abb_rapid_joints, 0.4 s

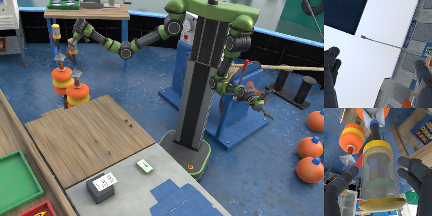R joints 62 49 75 -44 -103 -86, 332 -881 1190, 15 -43 -89, 96 27 3, 68, tips 0 -43 145, 12 42 147, -12 42 147. L joints 44 -20 141 1 -35 -1, 403 522 1298, 59 55 59, 43 40 -81, 126, tips 0 75 145, 12 -74 147, -12 -74 147. Torso joints 706. Base. Camera 1775 413 2178, -73 -28 -63, -43 90 10
T_ROB_R: MoveAbsJ [62.4,49.2,74.9,-44.0,-102.6,-86.2], vmax, fine, tool0;
T_ROB_R: g_MoveTo 68.3;
T_ROB_R: Set_thumb [0.0,-43.3,145.5];
T_ROB_R: Set_index [11.5,42.2,146.5];
T_ROB_R: Set_middle [-11.5,42.0,146.5];
T_ROB_L: MoveAbsJ [43.8,-20.3,140.8,1.2,-34.7,-1.0], vmax, fine, tool0;
T_ROB_L: g_MoveTo 126.1;
T_ROB_L: Set_thumb [0.0,75.2,145.4];
T_ROB_L: Set_index [11.5,-74.1,146.5];
T_ROB_L: Set_middle [-11.5,-74.1,146.5];
Set_torso [706.1];
Set_base [0.0,0.0,0.0];

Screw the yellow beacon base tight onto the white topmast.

T_ROB_R: MoveAbsJ [67.7,41.6,86.3,-25.7,-85.7,-108.7], vmax, fine, tool0;
T_ROB_R: g_MoveTo 68.6;
T_ROB_R: Set_thumb [0.0,-43.7,145.0];
T_ROB_R: Set_index [11.5,42.5,146.5];
T_ROB_R: Set_middle [-11.5,42.3,146.5];
T_ROB_L: MoveAbsJ [43.7,-20.3,140.8,1.1,-34.7,-0.9], vmax, fine, tool0;
Set_base [-0.1,0.1,0.0];
